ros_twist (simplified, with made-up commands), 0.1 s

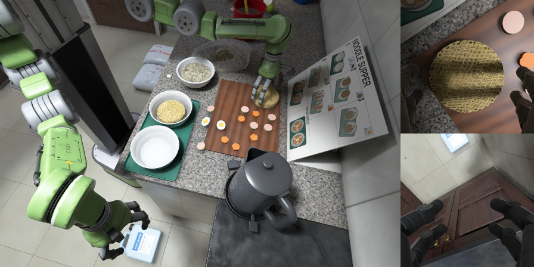R 534 -424 915, 16 -5 -99, 28 96 0, 59, tips 18 -38 147, 18 37 147, -18 37 147, -18 -37 147. L 702 276 856, 16 -6 -99, -32 -95 0, 125, tips 19 71 147, 18 -70 147, -18 -70 147, -18 70 147. Base. Camera 714 -385 1488, -23 46 -86, 89 45 1

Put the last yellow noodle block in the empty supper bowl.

right_twist: {linear: {x: 0.000, y: 0.000, z: 0.000}, angular: {x: 0.00, y: 0.00, z: 0.00}}
right_gripper: {position: 0.060}
right_thumb: {thumb_x: 0.000, thumb_y: 0.000, thumb_z: 0.000}
right_index: {index_x: 0.000, index_y: 0.000, index_z: 0.000}
right_middle: {middle_x: 0.000, middle_y: 0.000, middle_z: 0.000}
right_ring: {ring_x: 0.000, ring_y: 0.000, ring_z: 0.000}
left_twist: {linear: {x: 0.002, y: 0.001, z: -0.040}, angular: {x: 0.00, y: 0.00, z: 0.00}}
left_gripper: {position: 0.124}
left_thumb: {thumb_x: 0.000, thumb_y: -0.020, thumb_z: 0.000}
left_index: {index_x: 0.000, index_y: 0.000, index_z: 0.000}
left_middle: {middle_x: 0.000, middle_y: 0.012, middle_z: -0.005}
left_ring: {ring_x: 0.000, ring_y: -0.017, ring_z: 0.000}
cmd_vel: {linear: {x: 0.000, y: 0.000}, angular: {z: 0.00}}
